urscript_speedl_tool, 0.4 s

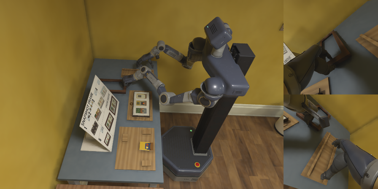R 74 1066 1371, -1 100 0, -100 -1 2, 96, tips 15 -18 120, 21 112 121, 4 112 122, -13 112 119, -29 110 98. L -88 1130 1199, -23 97 1, 97 23 -1, 8, tips 16 -31 124, 16 -62 126, 7 -45 63, -10 -42 56, -22 -42 51. Base. Camera 1951, 3 72 70, 100 -4 0

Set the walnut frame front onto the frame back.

speedl(in_tool([0.000, 0.000, 0.000, 0.00, 0.00, 0.00]), a=5) # right
rq_move(0) # right
set_thumb([0.000, 0.000, 0.000]) # right
set_index([0.000, 0.000, 0.000]) # right
set_middle([0.000, 0.000, 0.000]) # right
set_ring([0.000, 0.000, 0.000]) # right
set_little([0.000, 0.000, 0.000]) # right
speedl(in_tool([0.002, -0.009, -0.036, 0.00, 0.00, 0.00]), a=5) # left
rq_move(255) # left
set_thumb([0.000, 0.000, 0.000]) # left
set_index([0.000, 0.000, 0.000]) # left
set_middle([0.000, 0.000, 0.000]) # left
set_ring([0.000, 0.000, 0.000]) # left
set_little([0.000, 0.000, 0.000]) # left
set_base([0.000, 0.000, 0.000])
